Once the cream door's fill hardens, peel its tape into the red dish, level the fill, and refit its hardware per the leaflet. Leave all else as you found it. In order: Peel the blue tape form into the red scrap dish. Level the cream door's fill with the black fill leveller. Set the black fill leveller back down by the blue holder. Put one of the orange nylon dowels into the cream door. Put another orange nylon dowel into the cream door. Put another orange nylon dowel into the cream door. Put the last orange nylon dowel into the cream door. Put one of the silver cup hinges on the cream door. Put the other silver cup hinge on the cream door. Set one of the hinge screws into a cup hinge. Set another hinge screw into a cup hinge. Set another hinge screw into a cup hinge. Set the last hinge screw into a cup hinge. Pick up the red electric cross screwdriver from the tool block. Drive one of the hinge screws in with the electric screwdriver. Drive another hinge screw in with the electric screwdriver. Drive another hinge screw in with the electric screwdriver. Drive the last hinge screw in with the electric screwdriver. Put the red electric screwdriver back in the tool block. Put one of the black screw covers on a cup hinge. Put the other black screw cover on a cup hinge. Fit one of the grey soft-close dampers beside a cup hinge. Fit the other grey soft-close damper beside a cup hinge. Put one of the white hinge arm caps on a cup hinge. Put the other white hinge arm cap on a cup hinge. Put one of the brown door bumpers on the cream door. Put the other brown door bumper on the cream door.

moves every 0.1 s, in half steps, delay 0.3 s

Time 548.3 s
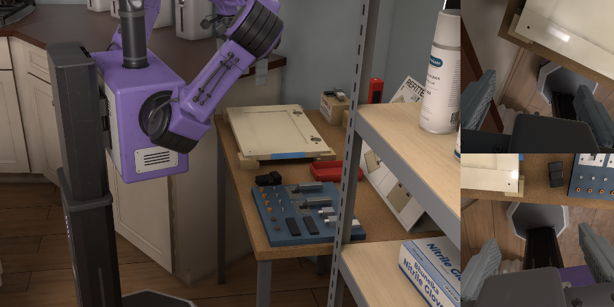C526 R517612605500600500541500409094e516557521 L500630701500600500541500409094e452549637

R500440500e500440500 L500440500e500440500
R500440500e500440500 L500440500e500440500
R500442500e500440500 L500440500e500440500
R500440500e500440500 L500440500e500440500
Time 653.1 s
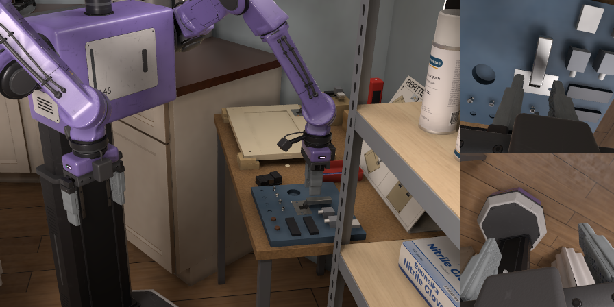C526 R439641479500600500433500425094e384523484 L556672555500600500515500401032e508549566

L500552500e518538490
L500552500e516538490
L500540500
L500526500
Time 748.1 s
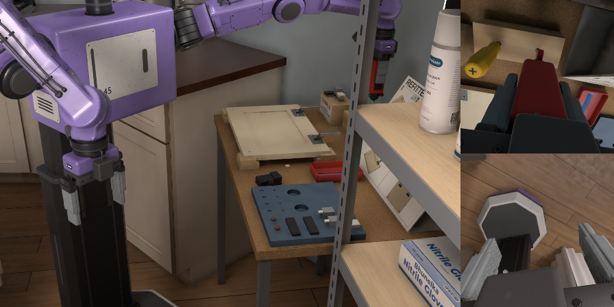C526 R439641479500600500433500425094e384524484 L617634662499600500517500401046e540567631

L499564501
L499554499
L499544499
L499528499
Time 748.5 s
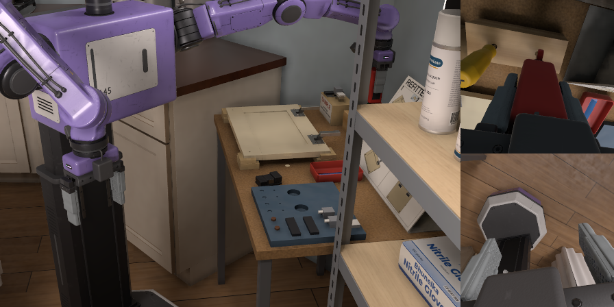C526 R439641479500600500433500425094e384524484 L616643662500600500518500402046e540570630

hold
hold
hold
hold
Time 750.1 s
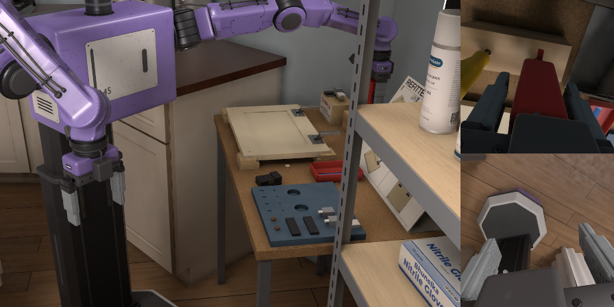C526 R439642479500600500433500425094e384524484 L616649661500600500518500402064e541574631

L479392462
L460414429500500500503
L443442398
L432462384
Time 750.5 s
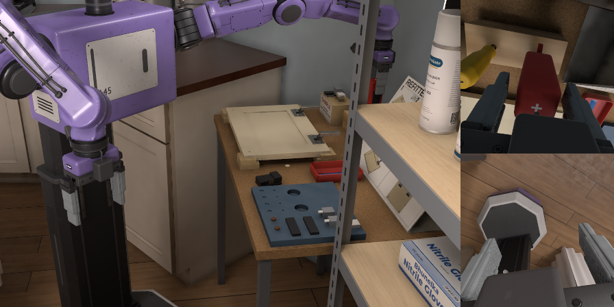C526 R439641479500600500433500425094e384524484 L616636661500600500518500402064e539565629

L425482377
L423500373e446426396
L423516373e446444398
L426526373500502503503e447458403
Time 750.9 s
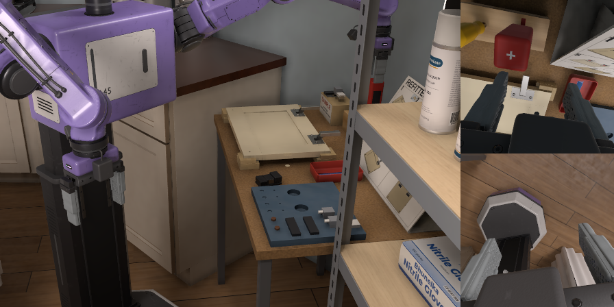C526 R439642479500600500433500425094e384524484 L609627647501600500518500402067e533547614

L426534373e449468410
L426538373e449476415
L427540374e449482421
L427542377e449488424
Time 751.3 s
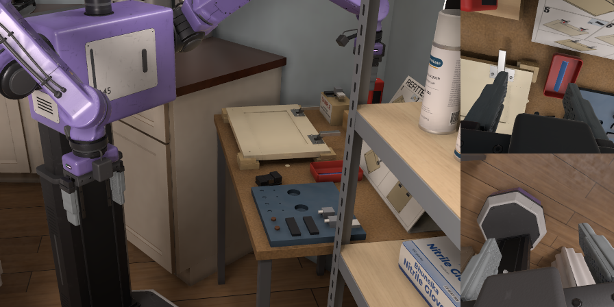C526 R439641479500600500433500425094e384524484 L597629628500600500517500402070e525539599

L427544377e449492427
L427548377499502501504e449498429
L429548379
L430550377
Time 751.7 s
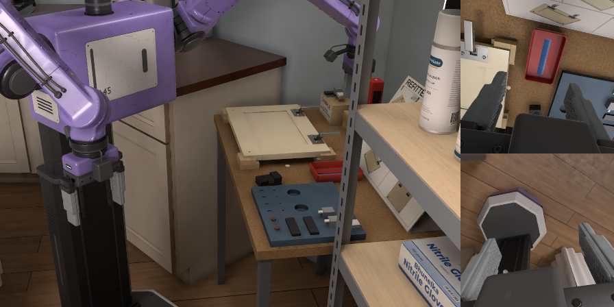C526 R439641479500600500433500425094e384523484 L587635608500600501517501401070e517536587

L430550377
L429550379
L430550380e460508458
L430550380500500500503e470502473
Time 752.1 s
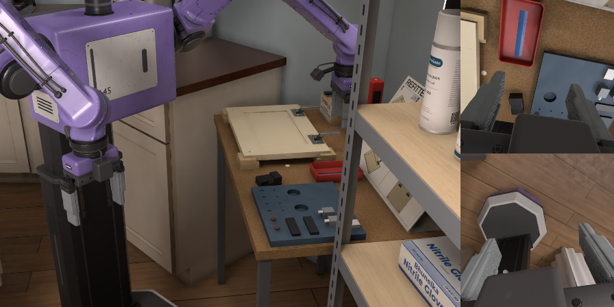C526 R439642479500600500433500425094e384524484 L576642590500600500516500401074e509537577

L430552380e482498487
L432550379e490500490
L432550379497502500500e493508487
L430550377497502500503e496514482
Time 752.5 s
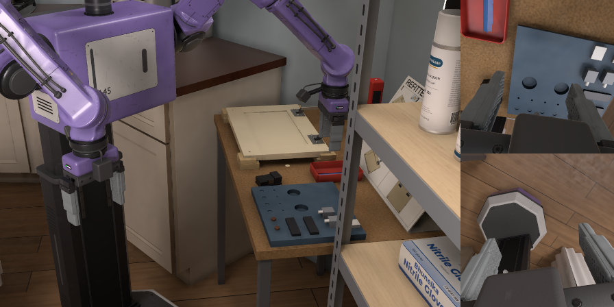C526 R439642479500600500433500425094e384524484 L565650571500600501517501401077e504538571

L430552377e500522480
L432552379e504528479
L435558384e511538477
L439564394e517546474
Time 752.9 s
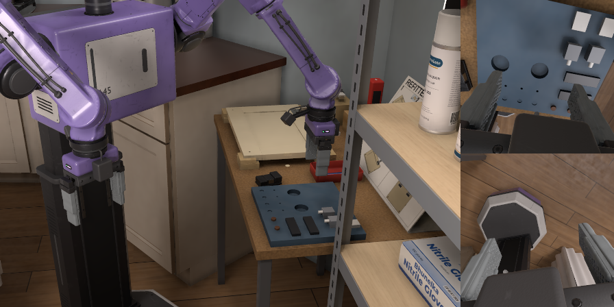C526 R439641479500600500433500425094e384523484 L555658553500600501516501401080e503540569

L452568418e518550473
L467564445
L483548469
hold
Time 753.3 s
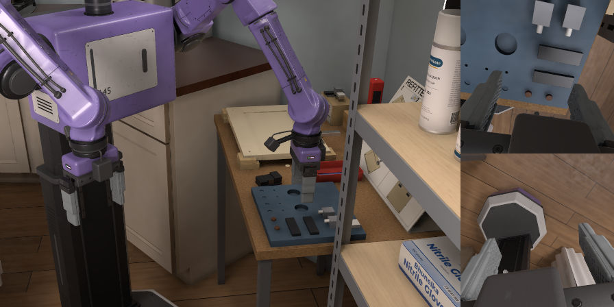C526 R439641479500600500433500425094e384523484 L545667536500600501516501401080e504546565

hold
hold
L500500500500502500500
hold
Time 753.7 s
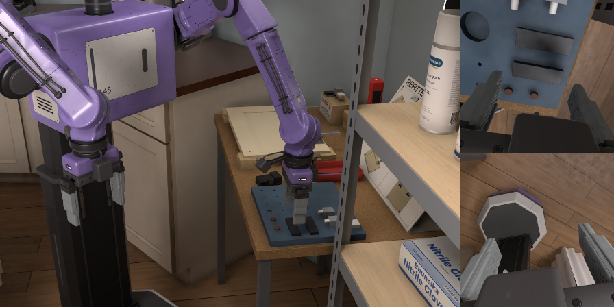C526 R439642479500600500433500425094e384523484 L542674530499600500516500401080e506551562

hold
L500518500
L499536501
L499550501
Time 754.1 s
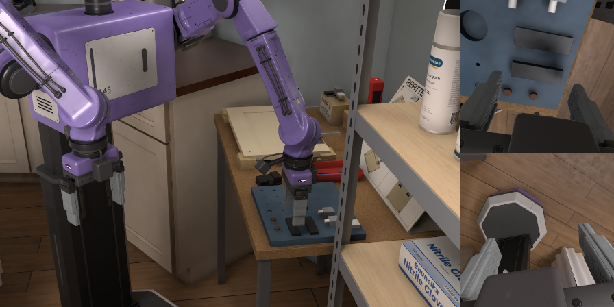C526 R439642479500600500433500425094e384523484 L542674530500600500515500401080e506551562

L500552503
L501540501
L500526500
L500514500
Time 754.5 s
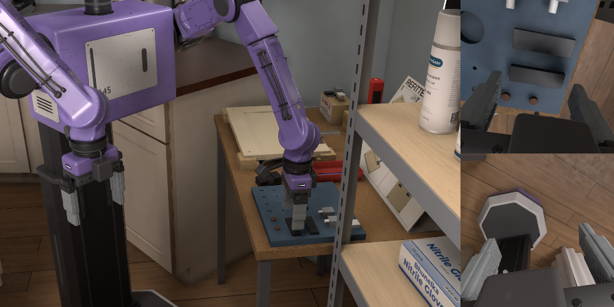C526 R439641479500600500433500425094e384523484 L542679530499600500515500401080e507555561

hold
hold
L500500500500500500460
L500500500500500500460
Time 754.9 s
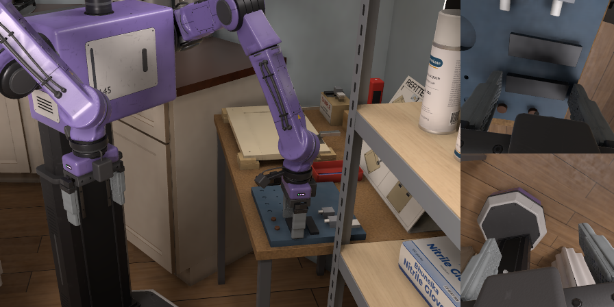C526 R439641479500600500433500425094e384523484 L542683530499600500515500401080e508558560

L500500500500500500490
L500500500500500500490
L500500500500500500490
hold
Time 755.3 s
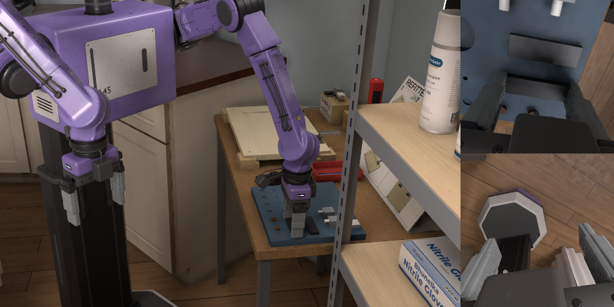C526 R439642479500600500433500425094e384523484 L542684530499600500515500401070e508558560

hold
L500474503
L501446507
L507418530
L513406558
L520414590500500500500
L526432613
L530452629
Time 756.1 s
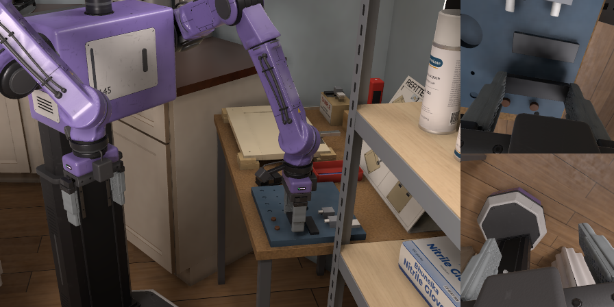C526 R439642479500600500433500425094e384523484 L543676532500600500515500401070e507550564

L533468637
L534480641
L534488644
L534494644
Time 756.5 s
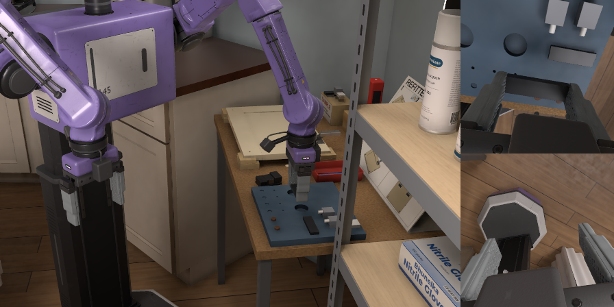C526 R439642479500600500433500425094e384523484 L547665549500600499515499401070e510539575

L534498644
L532500644
L533500643
L532500644
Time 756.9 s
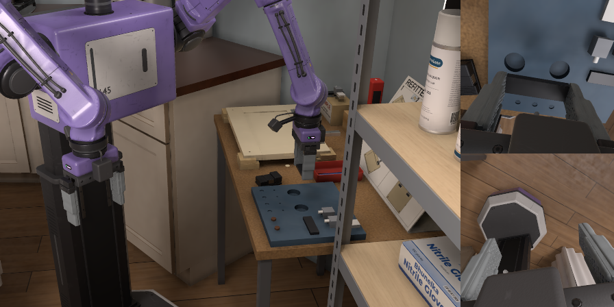C526 R439642479500600500433500425094e384523484 L552663570500600499515499401070e516535588

L534500644
L534502644
L534502644
L534502644
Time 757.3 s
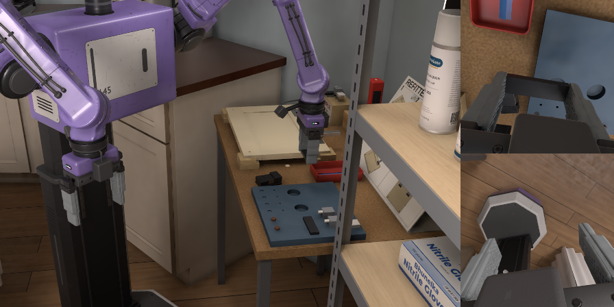C526 R439642479500600500433500425094e384523484 L558663592500600499515499401070e521533603

L534500644
L533500643
L533500643
L533502640
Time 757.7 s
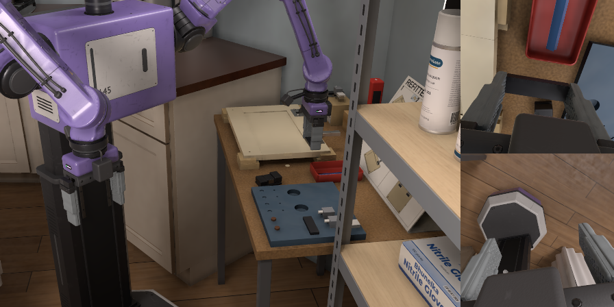C526 R439642479500600500433500425094e384523484 L563663614500600499515499401070e524534617

L533506634
L526518610
L519528581
L509526548
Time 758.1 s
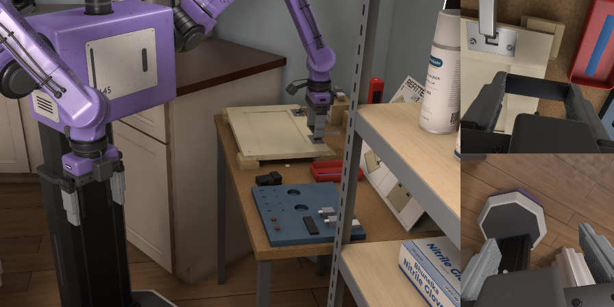C526 R439641479500600500433500425094e384523484 L568663635500600499515499401070e525538631

L504518524
hold
hold
hold
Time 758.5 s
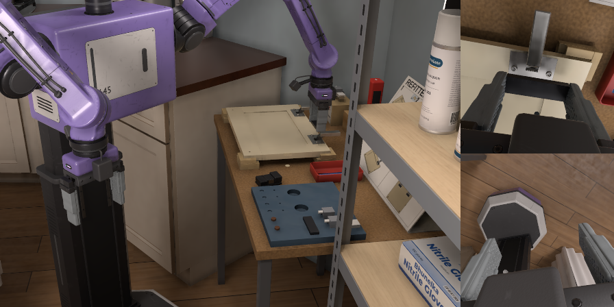C526 R439641479500600500433500425094e384523484 L571667648500600500515500401070e527542637

hold
L496514499
L489528497500502500500
L484540496
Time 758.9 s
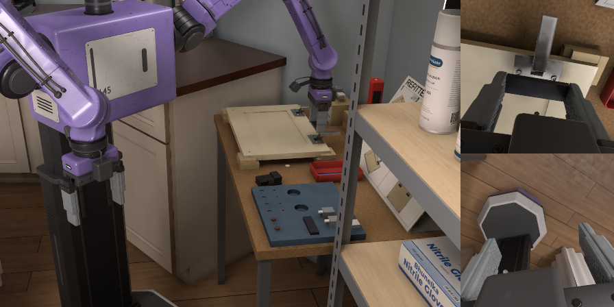C526 R439641479500600500433500425094e384523484 L571668648500600500515500401070e527542637

L483542497
L489534497
L493526499
L497518500
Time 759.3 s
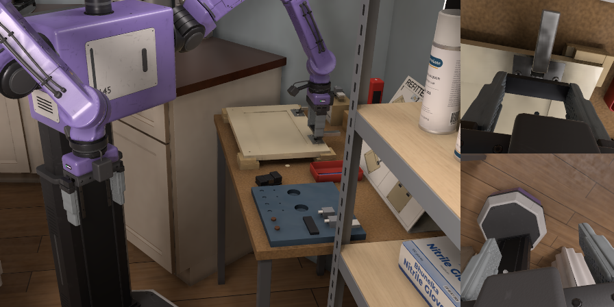C526 R439641479500600500433500425094e384523484 L570672648500600500514500401070e528545638

L500516500
L500514500
L500516500
L500516500
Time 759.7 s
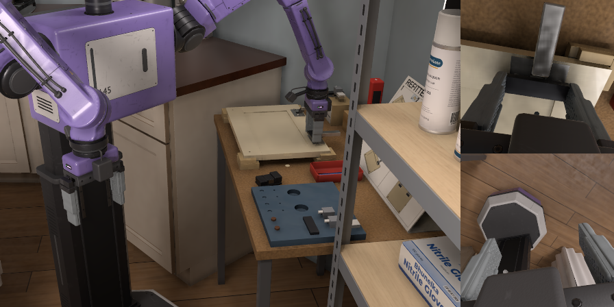C526 R439641479500600500433500425094e384523484 L569676648500600500514500401070e530547638

L500516500
L500520500
L500524500
hold
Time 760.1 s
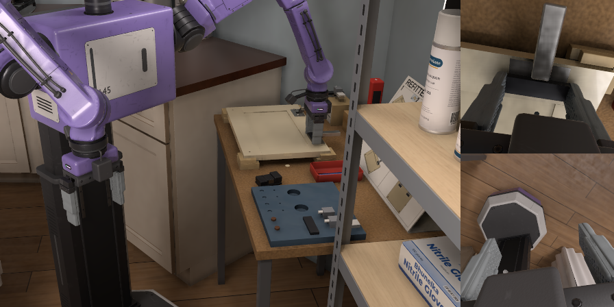C526 R439642479500600500433500425094e384523484 L569677648500600500514500401070e530549638

hold
hold
hold
L500510500
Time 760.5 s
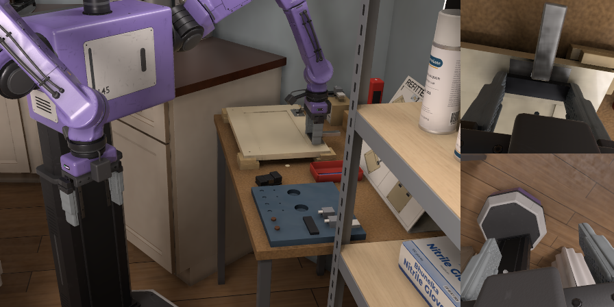C526 R438642479500600500433500425094e384523484 L569678648500600500514500401070e531549638

L500500500
L500498500
L500498500500500500510
hold
hold
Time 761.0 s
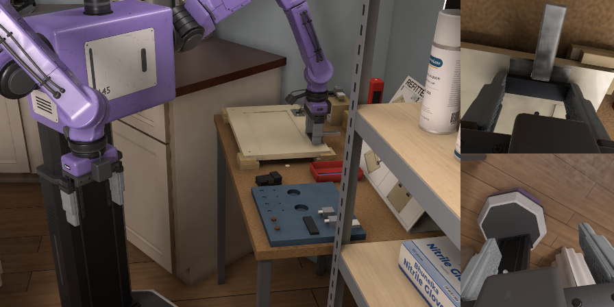C526 R439642479500600500433500425094e384523484 L569678648500600500514500401070e530549638

hold
hold
hold
hold
hold
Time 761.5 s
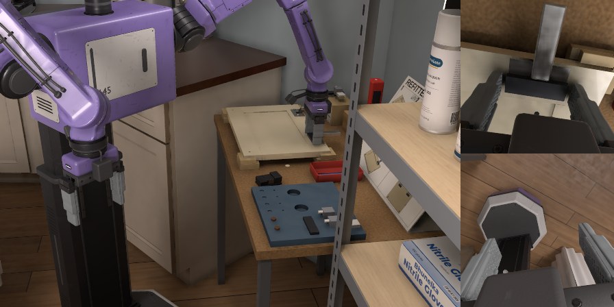C526 R439641479500600500433500425094e384523484 L569677648500600500514500401080e530548638

L500472494
L499450484
L494436449
L488442412
L483462378
L481480360
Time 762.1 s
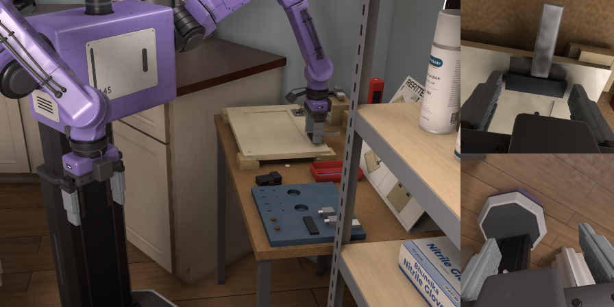C526 R439641479500600500433500425094e384523484 L569673647500600500514500401080e528544636

L480492353
L480498350
L478500352499498501500
L477500350
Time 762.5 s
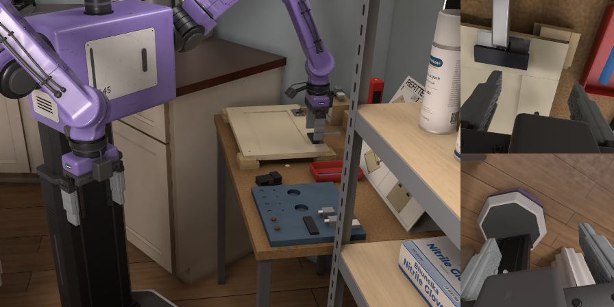C526 R439641479500600500433500425094e384523484 L567667629500600500514500401080e527538623

L478500352
L480500350
L480502350
L478500349
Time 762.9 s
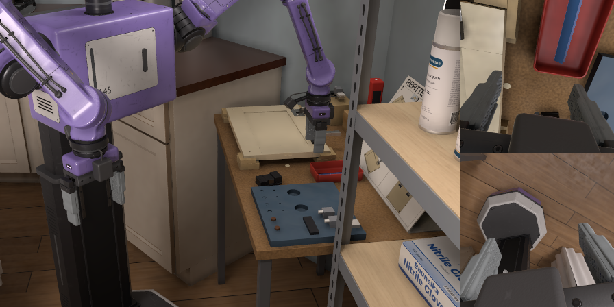C526 R439641479500600500433500425094e384523484 L564667607500600500515500401080e526537607

L478500349
L478500349
L480500350
L480500350
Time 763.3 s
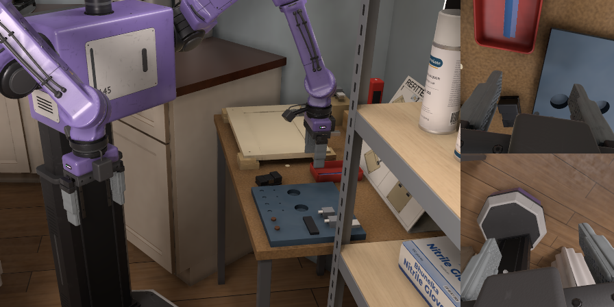C526 R439641479500600500433500425094e384523484 L561667584500600501515501401080e522538592

L480502350
L480502350499500499500
L480510353
L480520361
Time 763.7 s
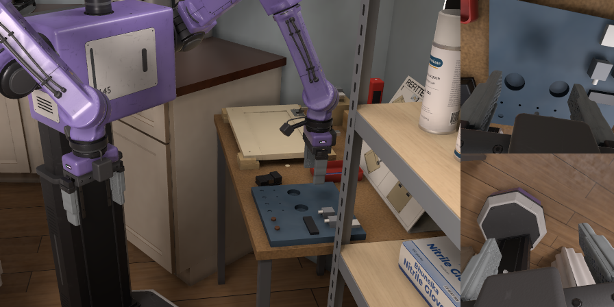C526 R439641479500600500433500425094e384523484 L558667561500600500515501401080e516542579

L483534390
L487544422
L491536458
L497524480
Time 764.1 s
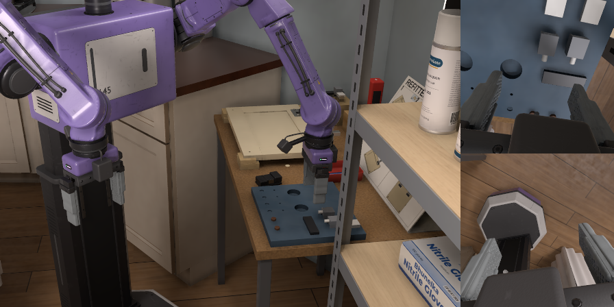C526 R439641479500600500433500425094e384523484 L555669539500600500515500401080e511549568

hold
hold
L500500500
hold
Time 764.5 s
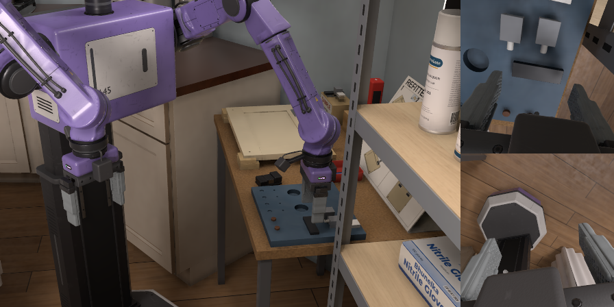C526 R439642479500600500433500425094e384523484 L553674532500600500515500401080e511554564

L501502501
L500518503
L500536503
L499548501
L499552501
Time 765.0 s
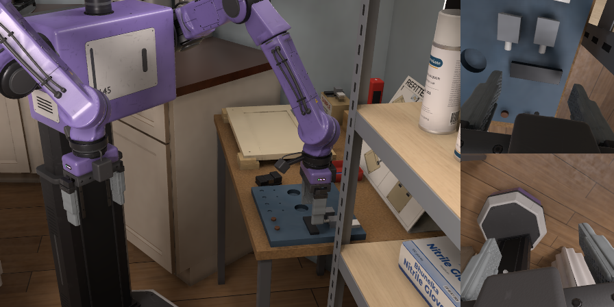C526 R439642479500600500433500425094e384523484 L553674532500600500515500401080e512554564

L500540500
L500528500
hold
hold
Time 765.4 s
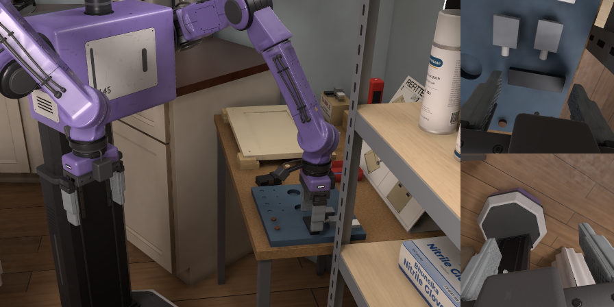C526 R439642479500600500433500425094e384523484 L553681532500600500515500401080e513560563

hold
L499500501500500500460
L499500501501500501460
L499500501500500500460
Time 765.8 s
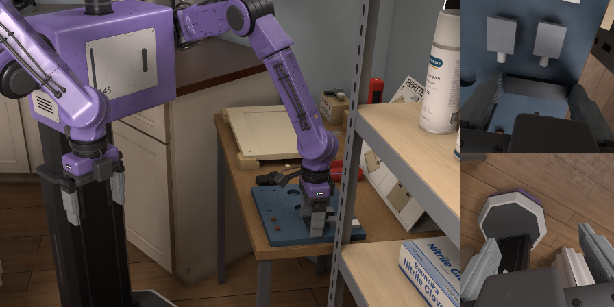C526 R439641479500600500433500425094e384523484 L553684532500600500515500401080e514561563

L500500500500500500490
L500500500500500500490
L500500500500500500490
hold
hold
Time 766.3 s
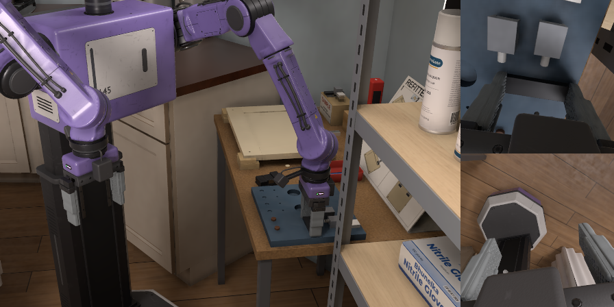C526 R439642479500600500433500425094e384523484 L553684532500600500515500401070e514561563

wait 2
L500472503
L500444508
L503416534
L503406565
L506414599
L505432623
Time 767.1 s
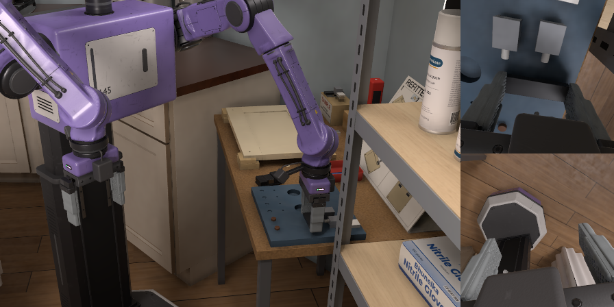C526 R439642479500600500433500425094e384523484 L553678533500600500515500401070e513556564

L506452639
L506470647
L508482651
L506490653
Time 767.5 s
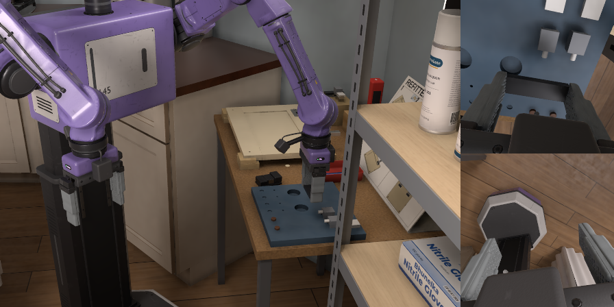C526 R439642479500600500433500425094e384523484 L554666549501600499515499401070e513542574

L505496654
L505498654
L505500654
L506500653
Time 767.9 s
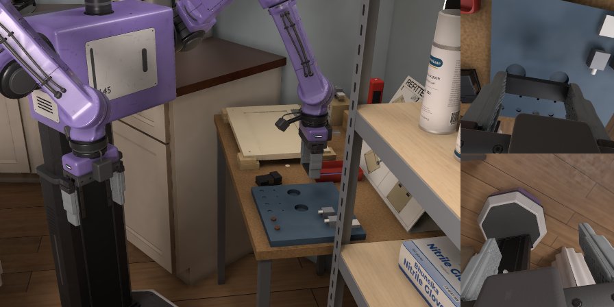C526 R439642479500600500433500425094e384523484 L556663572500600500515499401070e517536588

L505500651
L505500651
L506500653
L506502653
